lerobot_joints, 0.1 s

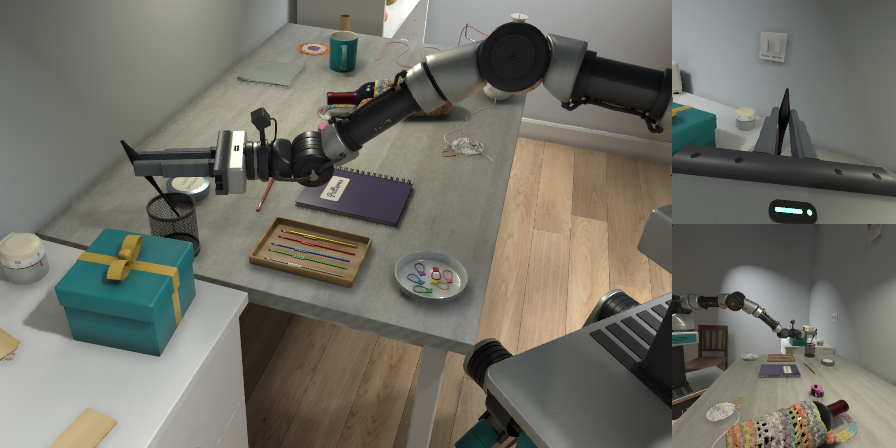R joints 55 80 25 54 137 38 8, 742 -546 181, 92 -38 -2, -38 -93 0, 19. Torso joints 168. Camera 886 385 728, -38 -71 -59, -89 45 4
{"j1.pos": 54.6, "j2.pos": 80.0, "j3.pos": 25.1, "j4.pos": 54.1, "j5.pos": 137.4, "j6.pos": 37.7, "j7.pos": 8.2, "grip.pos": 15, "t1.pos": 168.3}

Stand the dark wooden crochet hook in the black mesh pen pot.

{"j1.pos": 54.3, "j2.pos": 84.8, "j3.pos": 24.6, "j4.pos": 51.5, "j5.pos": 136.6, "j6.pos": 39.9, "j7.pos": 7.9, "grip.pos": 8, "t1.pos": 168.3}
